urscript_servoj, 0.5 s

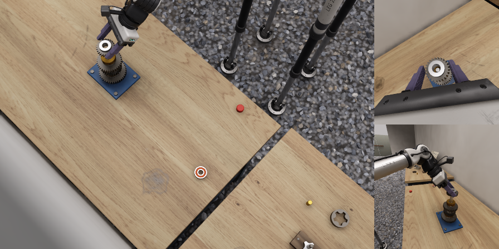R joints 84 83 -81 117 53 -75 -125, 774 -249 218, 64 -25 -73, -36 -93 0, 59. Torso joints 670. Base. Camera 1119 390 1528, -24 -20 -95, -69 72 2
servoj([1.4616, 1.4518, -1.4123, 2.0360, 0.9319, -1.3080, -2.1853])
rq_move(117)
set_torso([0.670])
set_base([0.000, 0.000, 0.0000])

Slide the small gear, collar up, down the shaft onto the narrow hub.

servoj([1.4698, 1.4057, -1.4710, 2.0388, 0.8616, -1.2758, -2.1730])
rq_move(144)
set_base([0.000, 0.000, 0.0001])
